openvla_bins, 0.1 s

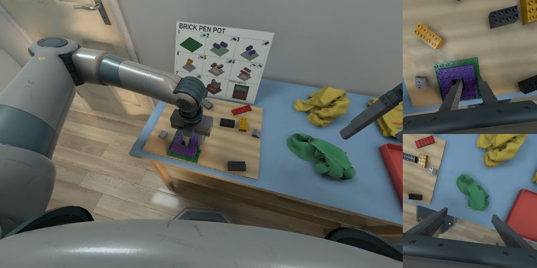R 439 2 394, 0 55 84, 100 6 -4, 128. L -29 41 614, 0 55 84, 96 23 -16, 43. Camera 568, 0 -55 -84

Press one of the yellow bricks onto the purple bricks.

128 128 128 128 128 128 255 129 126 124 128 128 128 86
